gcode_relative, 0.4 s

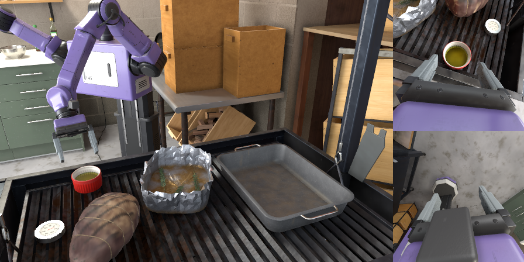R 528 -364 339, 0 0 -100, 0 -100 0, 94. L 557 257 97, 39 57 -73, 82 -57 0, 94. Camera 1213 980 578, -82 -39 -41, -42 91 -2

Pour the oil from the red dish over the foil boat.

T2 G91 G1 X0.4 Y-1.2 Z-0.8 A-0.1 B0.0 C-0.2 S94.0
